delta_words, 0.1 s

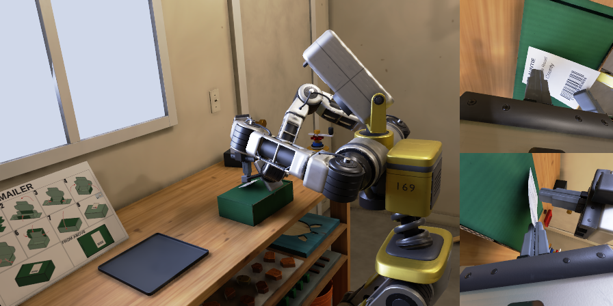R 73 490 1303, -13 43 89, -39 -85 35, 0. L 19 506 1361, 0 100 0, 75 0 -67, 0. Base. Camera 622, -3 29 96, 100 10 0

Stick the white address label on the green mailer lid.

R right 0 open 1 L down 15 near 1 tipaway 0 open 1 B500500500
